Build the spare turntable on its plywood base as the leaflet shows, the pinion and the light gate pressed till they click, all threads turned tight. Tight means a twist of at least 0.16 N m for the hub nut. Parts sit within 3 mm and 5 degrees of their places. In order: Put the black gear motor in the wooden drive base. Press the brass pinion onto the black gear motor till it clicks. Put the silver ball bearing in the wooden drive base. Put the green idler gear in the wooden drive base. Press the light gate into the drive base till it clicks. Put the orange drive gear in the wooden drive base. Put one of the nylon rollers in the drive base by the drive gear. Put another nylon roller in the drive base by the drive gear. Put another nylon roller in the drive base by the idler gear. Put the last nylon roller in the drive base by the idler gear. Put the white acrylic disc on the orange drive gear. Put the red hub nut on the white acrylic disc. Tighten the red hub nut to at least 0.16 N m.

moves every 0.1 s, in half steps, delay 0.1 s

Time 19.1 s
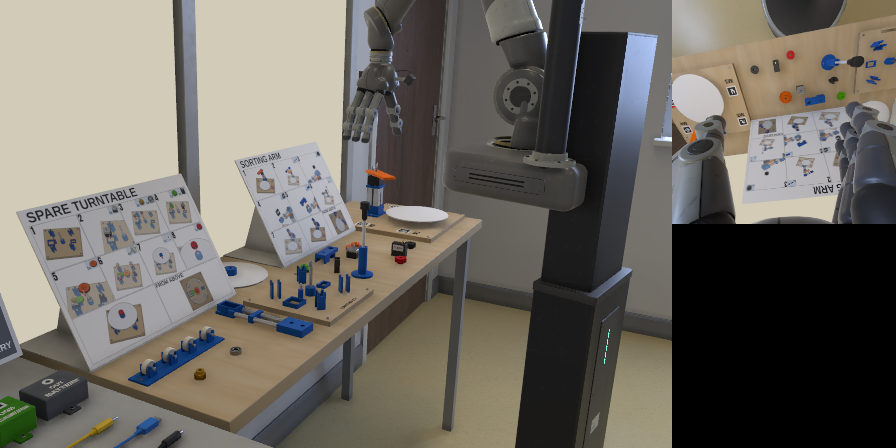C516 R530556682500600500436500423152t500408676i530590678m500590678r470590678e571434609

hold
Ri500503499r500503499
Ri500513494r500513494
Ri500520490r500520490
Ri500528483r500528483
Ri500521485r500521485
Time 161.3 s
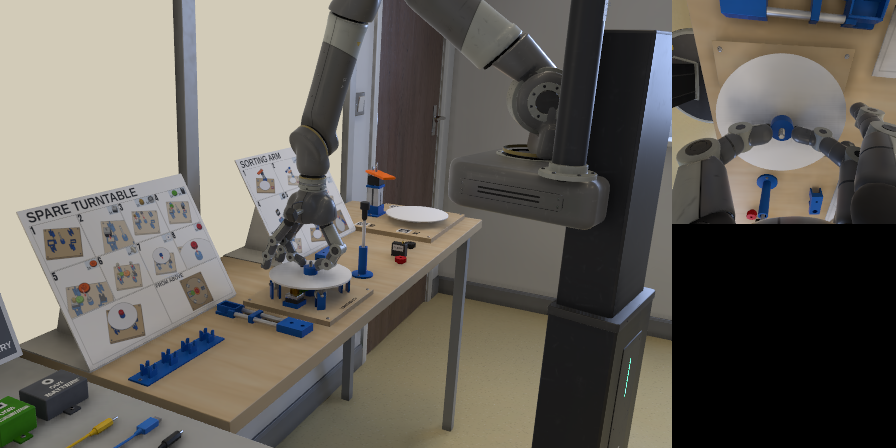C516 R490621593498600500411499546023t500474659i530595676m500520661r470596676e524462570

R500500500
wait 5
Rt500508496m500488494r500499500
Rt500503499m500495498
Rt500499500m500501500r500501500
Rt500498500m500502500r500501500
Rt500496500m500504500
Rt500494500i500504498m500507500r500503498
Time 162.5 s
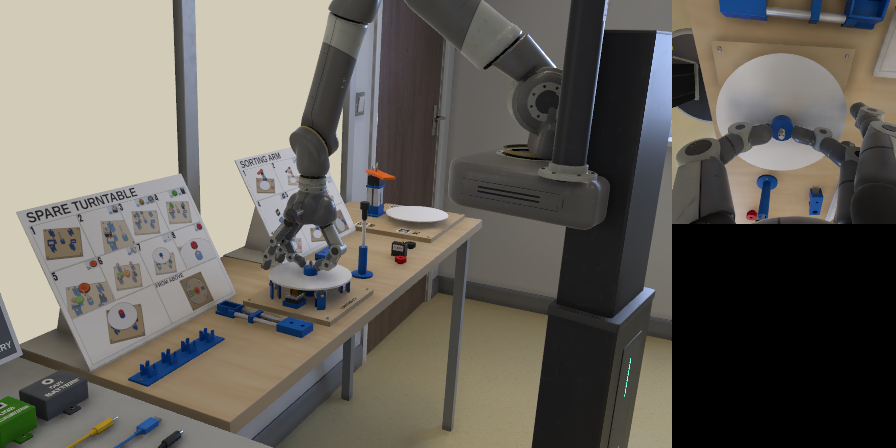C516 R490621593498600500411499546024t500473659i530595676m500520661r470596676e524462570

Rt500497500i500516491m500507500r500516491
Rt500499499i500520489m500505499r500517490
Ri500517490r500516490
Ri500512492r500514490
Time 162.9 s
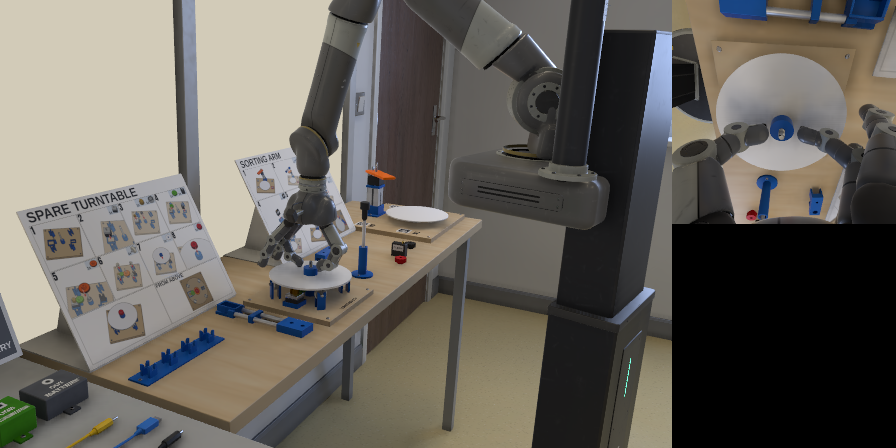C516 R490621593498600500411499546035t500469658i530608669m500527661r470608669e524462570

Ri500510492r500511491
Ri500508494r500508494
Rr500504496
Ri500502498
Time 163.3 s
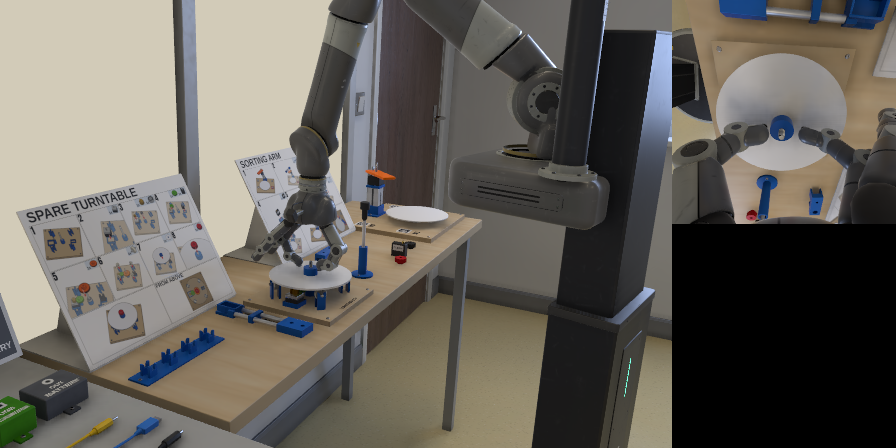C516 R490621593498600500411499546036t500469658i530623658m500528660r470624658e524462570

R502498502
R502492502i500501499
R500486500r500503497
R500476498r500503497
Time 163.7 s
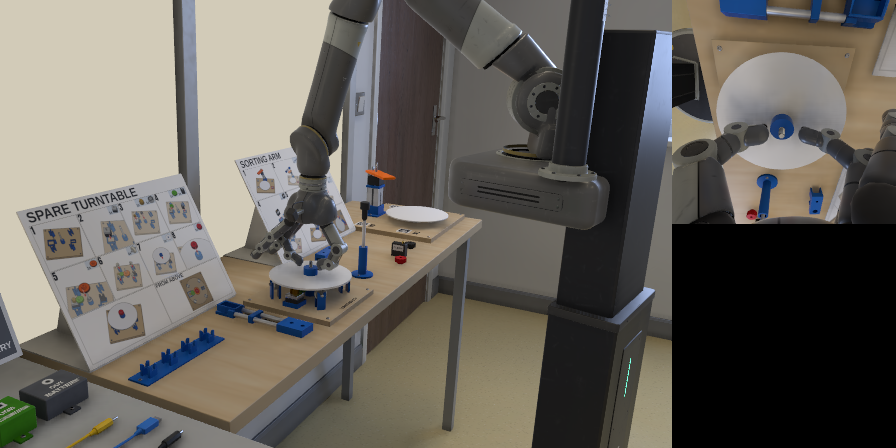C516 R490620593498600500411498546036t500469658i530625657m500528660r470619662e525461570

R502466500m500501500r500506495
R504454504
R507446511500498500500r500507493
R518438528500494498500r500503497
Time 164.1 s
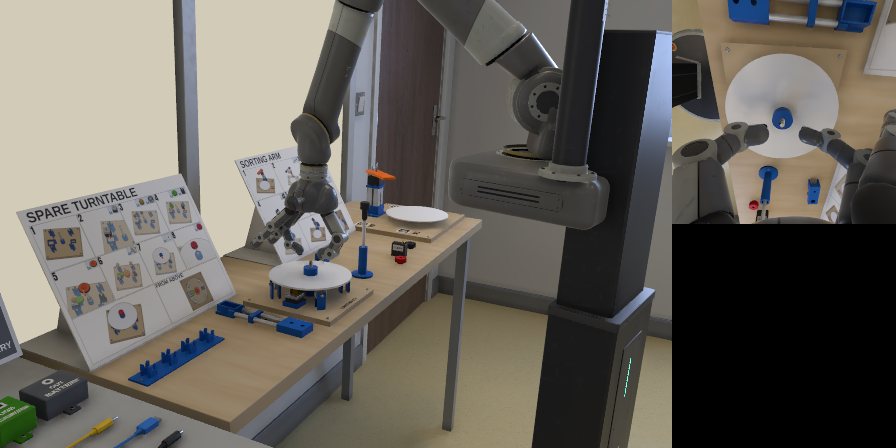C516 R490613593498600500411498546036t500469658i530625657m500529660r470622660e529456568

R532432545500490498500r500502498
R546432566500490500500r500503498
R557438581500490498500r500504496
R562444588500488498500r500502498
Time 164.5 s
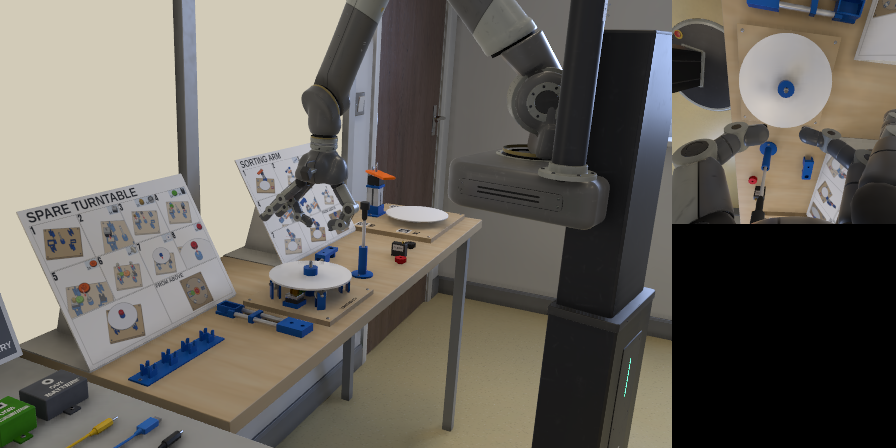C516 R499597605498600500408498539037t500469658i530625657m500529660r470623658e544444573

R564450590500486498500
R566454592500486498500
R566458594500486498500
R570474595500486498500e529494533
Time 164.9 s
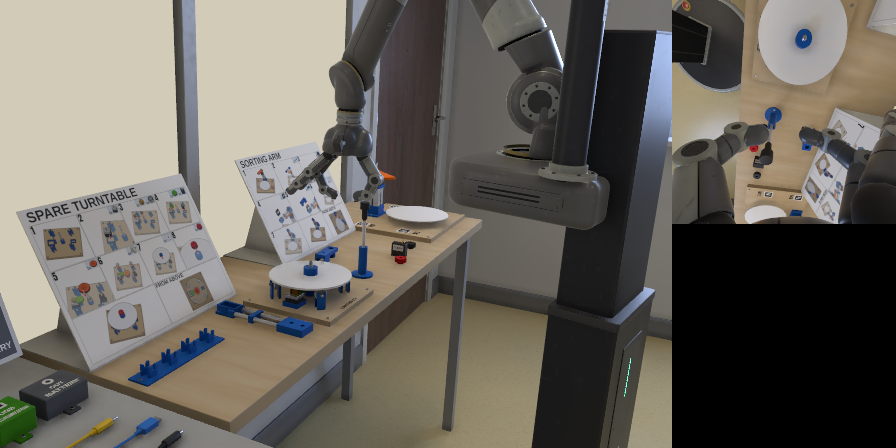C516 R513586625498600500404498529037t500469658i530625657m500529660r470625657e556439580

R574496591500486498500
R575524583500486498500
R577550577500486498500
R574570567500486498500
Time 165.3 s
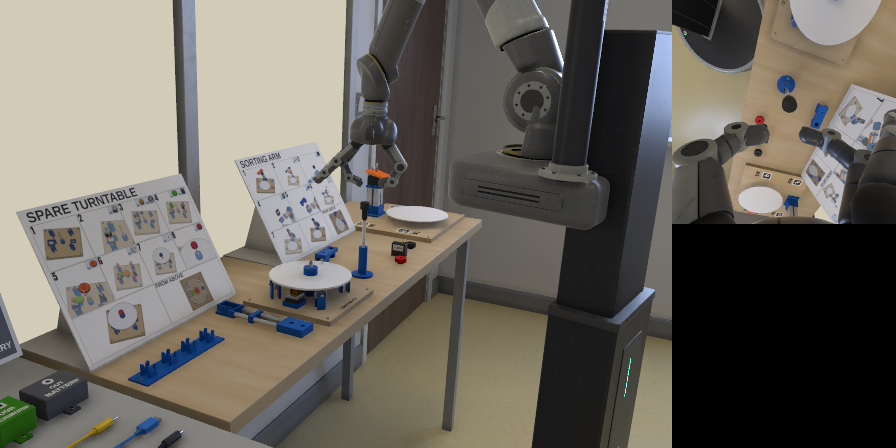C516 R527586643499600500402499519037t500469658i530625657m500529660r470625657e559440589

R569580560502486500500
R560590549502486500500
R551598541502486500500
R534596529502486500500
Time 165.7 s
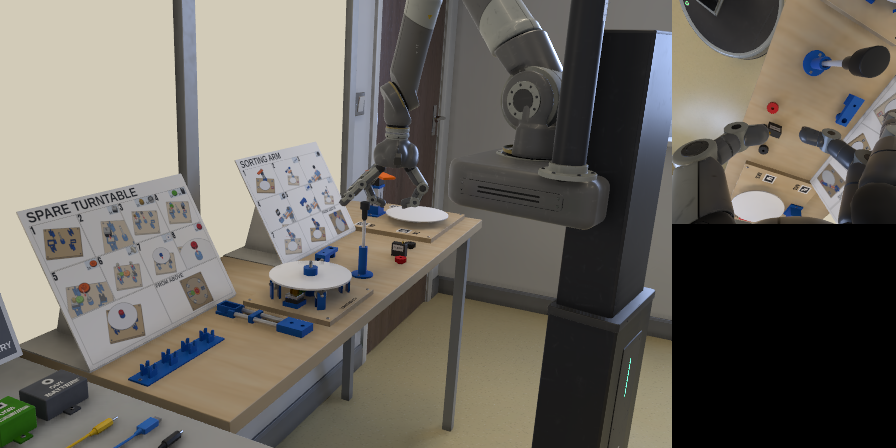C516 R542603656500600499400500508037t500469658i530625657m500529660r470625657e559450608

R520586518502488500500
R511570509502490500500
R504556504502492500500
R500538502502494500500
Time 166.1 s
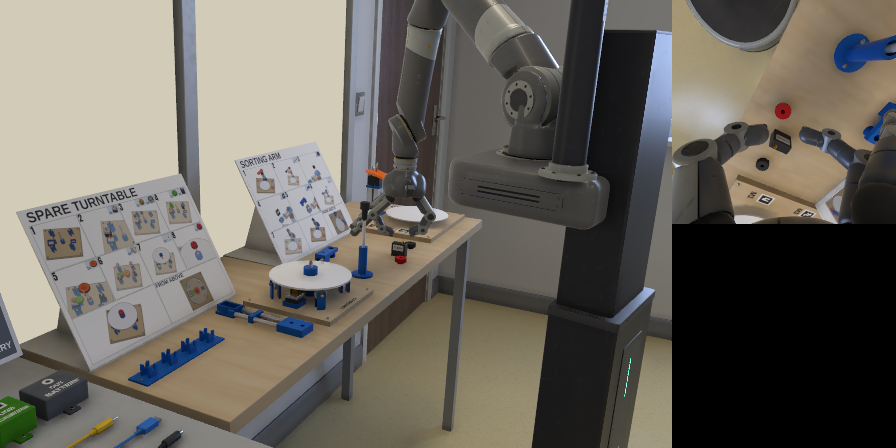C516 R548624661500600499400500498037t500469658i530625657m500529660r470625657e558465625

R500524500
hold
hold
R500500500
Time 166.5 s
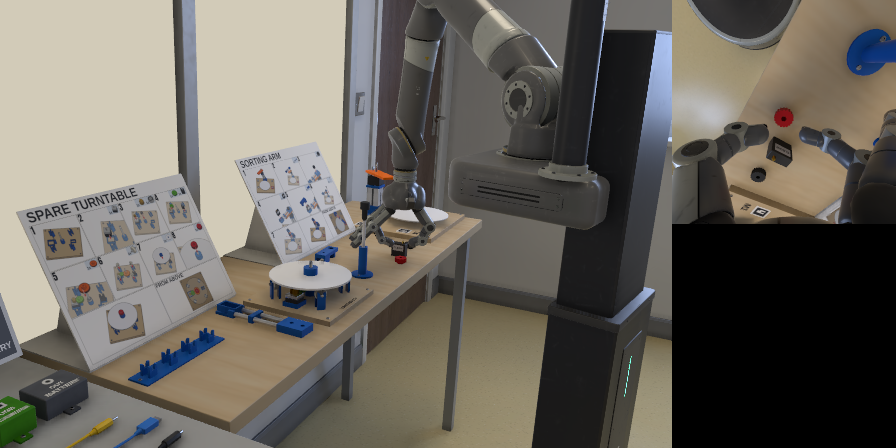C516 R548629661500600500400500496037t500469658i530625657m500529660r470625657e558468626

hold
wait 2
R500506498
R498516498
R498524500
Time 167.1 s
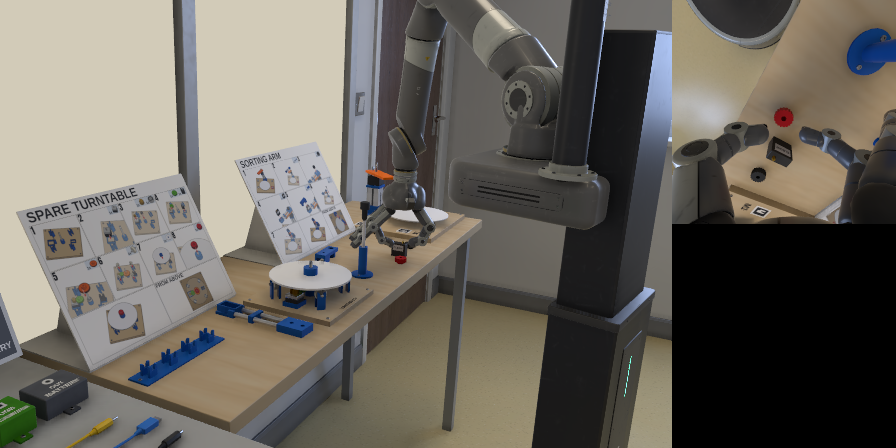C516 R548630661500600500400500496037t500469658i530625657m500529660r470625657e558469627

R500526500
R500524500
R500520500
R498514500
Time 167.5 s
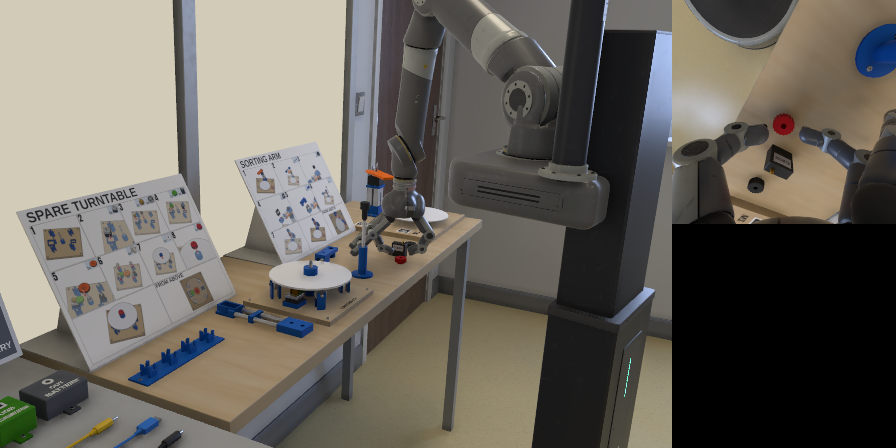C516 R548635661500600500400500496037t500469658i530625657m500529660r470625657e557473630

R500508500
R500504500
hold
hold
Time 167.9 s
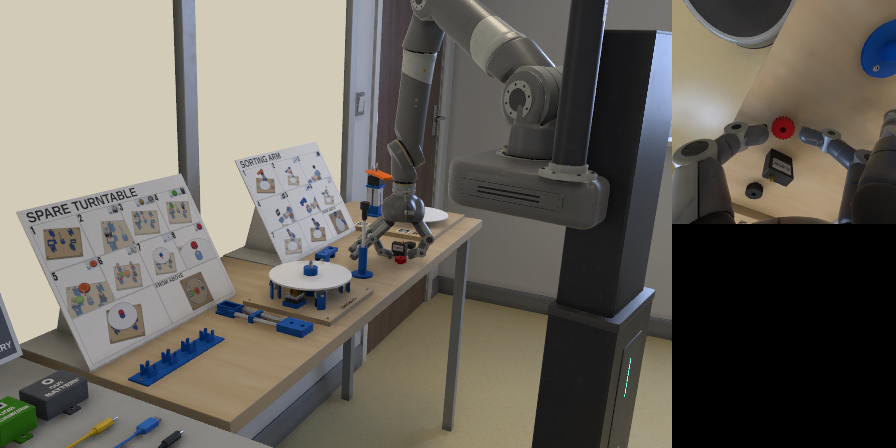C516 R548637661500600500400500496037t500469658i530625657m500529660r470625657e557474631

Rt500504500m500496500
Rt500505500m500495500
Rm500495500
Rt500503500m500495500
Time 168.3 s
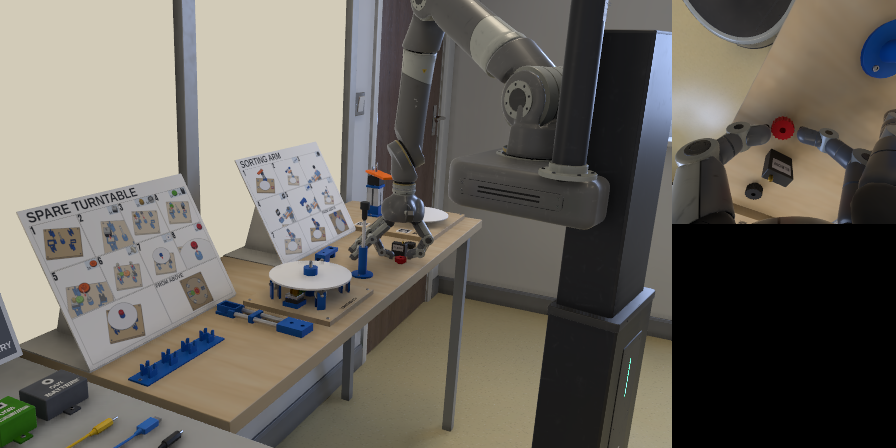C516 R548637661500600500400500496029t500473658i530625657m500525660r470625657e557474631

Rt500502500m500495500
Rt500502500m500495500
Rt500503500m500495500
Rt500504500m500495500
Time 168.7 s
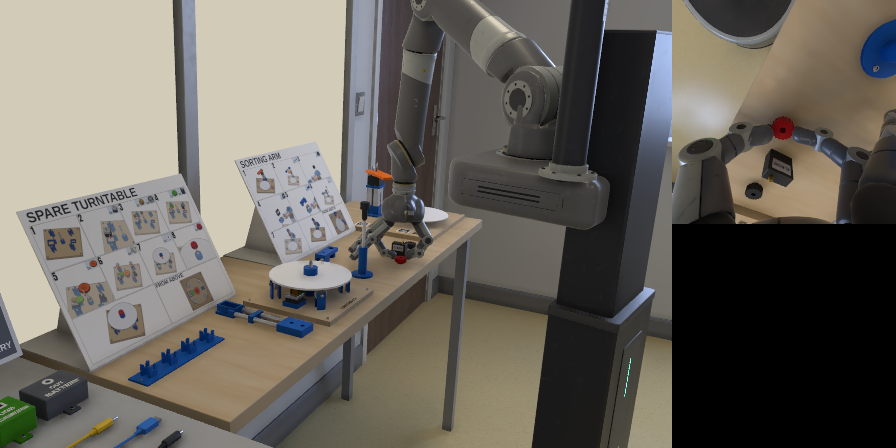C516 R548637661500600500400500496022t500475658i530625657m500520660r470625657e557474631

Rt500500499i500499501m500498499
Rt500502498i500495504m500495497r500496504
Rt500505497i500493506m500491495r500493506
Rt500506497i500493506r500493506
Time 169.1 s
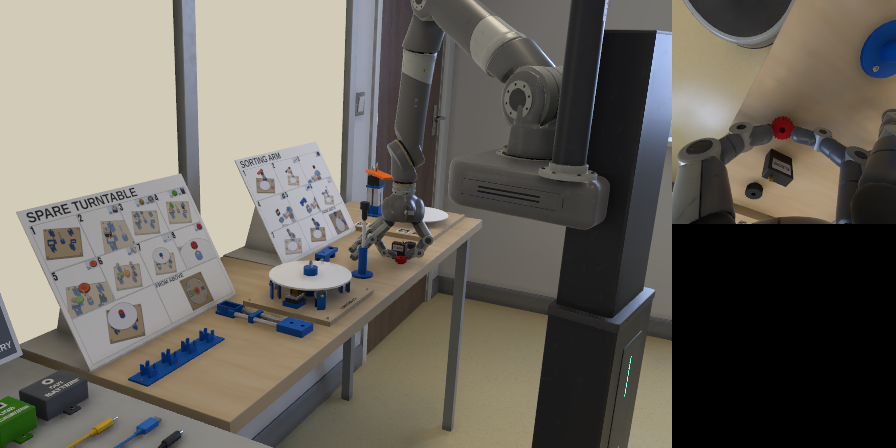C516 R548637661500600500400500496022t500475658i530621660m500519660r470622660e557474630

Rt500507497i500492506m500490496r500492506
Ri500492506r500492506
Ri500492506r500492506
Ri500492505m500490495r500492505
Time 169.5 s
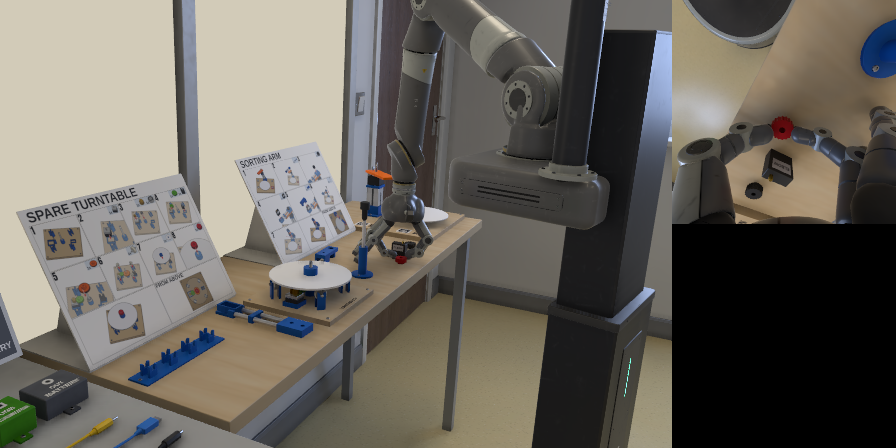C516 R548637661500600500400500496021t500475658i530612667m500519660r470612667e557474630

Ri500492505r500492505
R500500500i500492505r500493504
R500496500i500492504r500493504
R500490500
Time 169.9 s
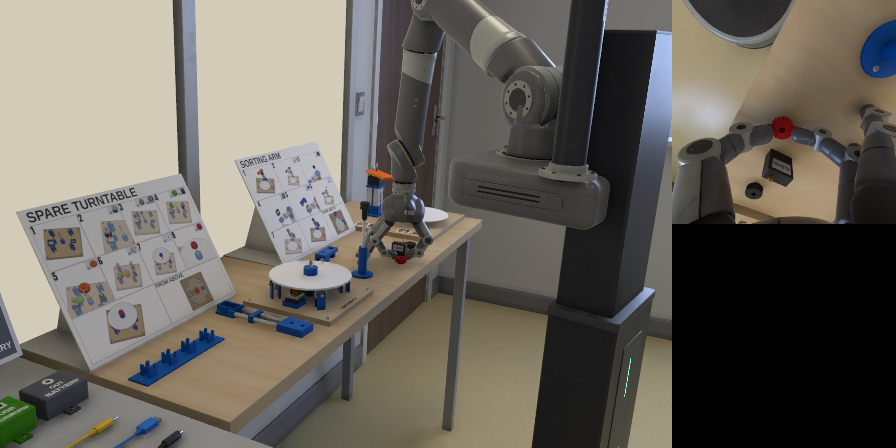C516 R548637661500600500400500496021t500475658i530604672m500519660r470604672e557474630

R500482500r500495502
R500474498i500496502r500496502
R498464500
R492456501i500496501r500496502e497468472
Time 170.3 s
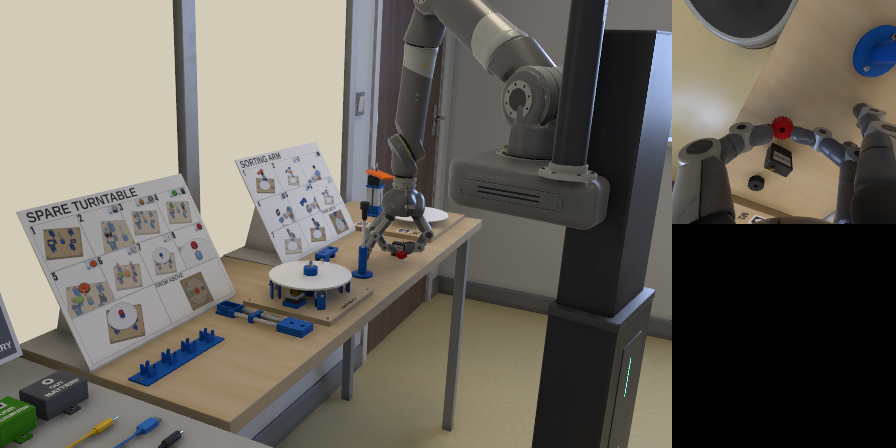C516 R548631661500600500400500496021t500475658i530596676m500519660r470598675e558469627

R480446500500498500500e491462463
R468436501e488458455
R450426502500490500500e483458448
R434424502500478500500
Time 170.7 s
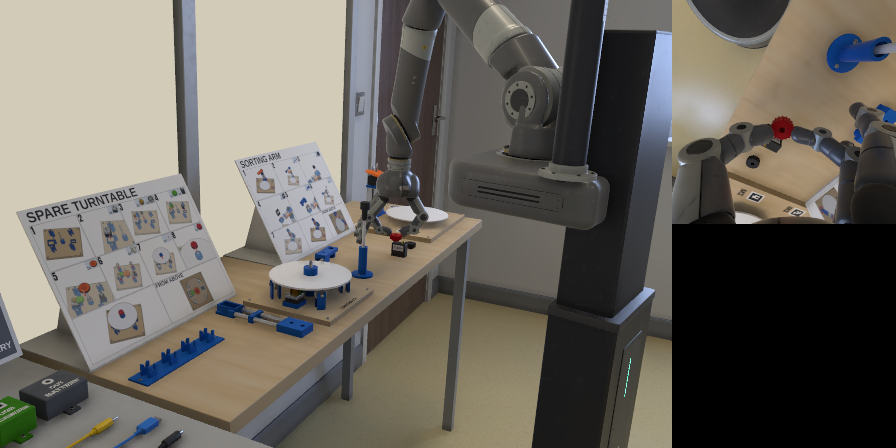C516 R542619661500600501400500494021t500475658i530594676m500519660r470595677e557463621

R418426501500464498500
R410432498498450498500
R407440484498438500500
R408450468500430500500
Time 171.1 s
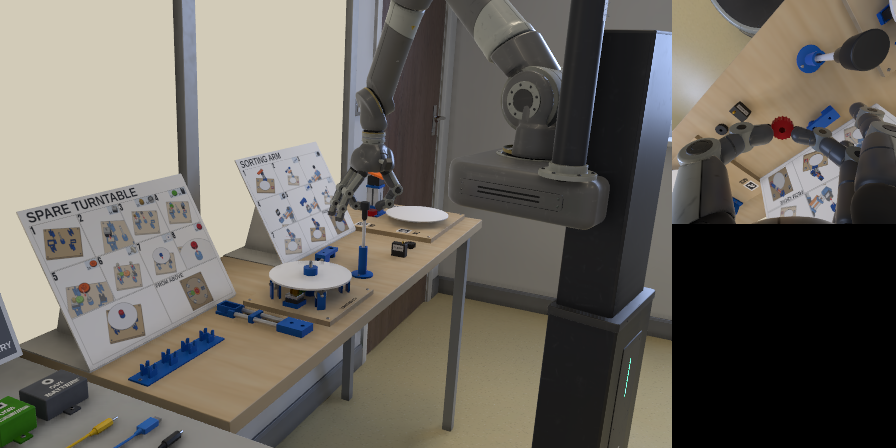C516 R524603661500600500407500463021t500475658i530594676m500519660r470595677e553455610

R412464448500424500500
R414476430500420500500
R423490419500418500500
R432500410500414500500
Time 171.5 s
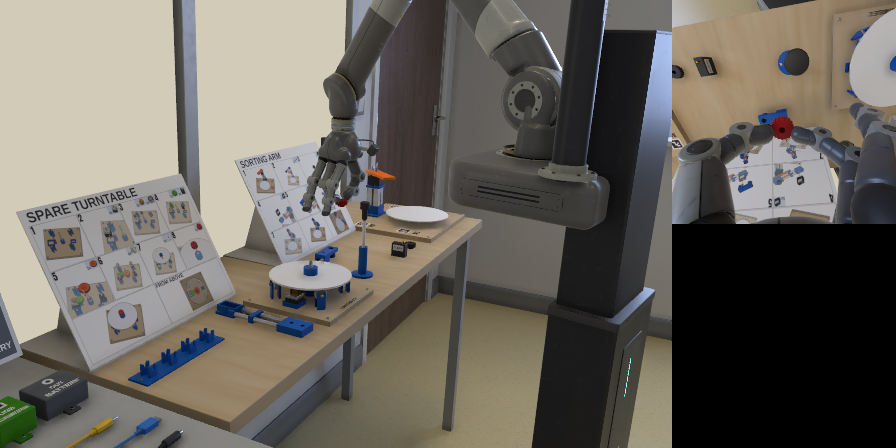C516 R503596645500600501451501413021t500475658i530594676m500519660r470595677e551452603

R440506404500412500500
R447510401500414500500
R455514398498414500500e480500476
R465516395498416500500e480500476
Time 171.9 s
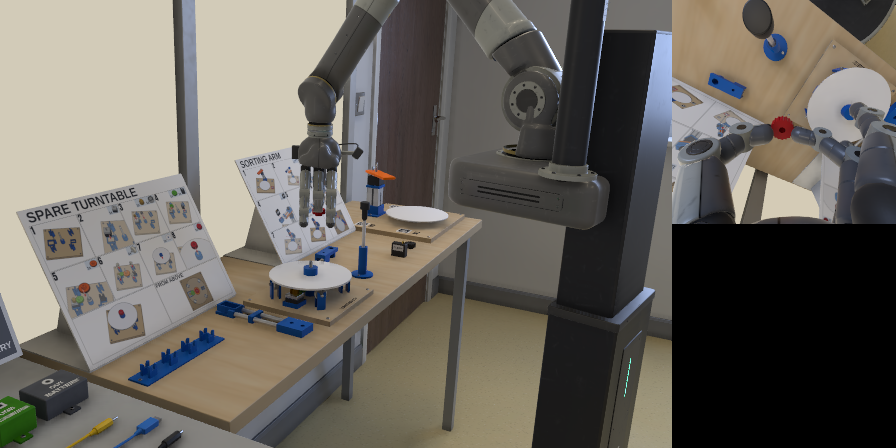C516 R491598623500600501517501401021t500475658i530594676m500519660r470595677e547452598

R482520392500420502500
R497524395500422502500
R508528408500428500500
R513532425498434500500
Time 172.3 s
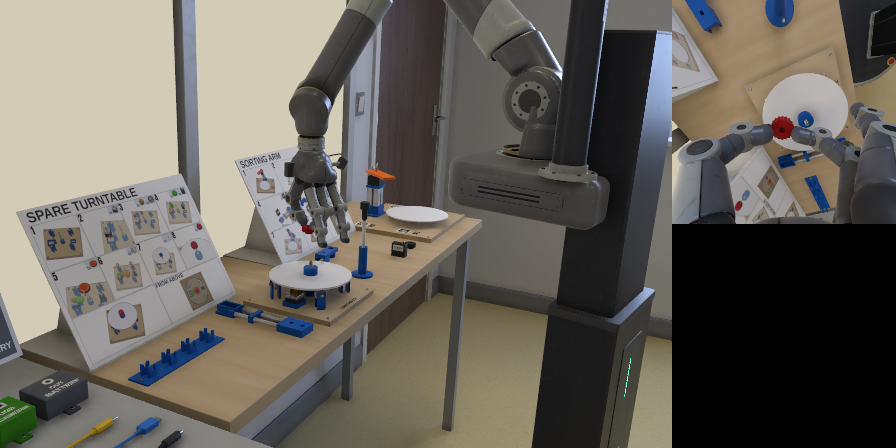C516 R489602603500600501565501424021t500475658i530594676m500519660r470595677e545451594

R511534447498442500500
R509534469500454500500
R503526484500472500500
R503518492498488500500
